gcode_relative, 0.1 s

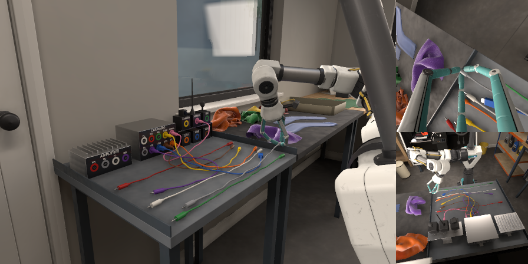R 517 -448 42, 0 -54 -84, 0 84 -54, 11, tips 0 -11 199, 11 5 199, -11 5 199. Base. Camera 88 522 357, 64 -72 -26, -75 -66 0

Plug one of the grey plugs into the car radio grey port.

G91 G1 X0.4 Y0.5 Z-1.1 A-2.0 B0.0 C0.0 S0.0
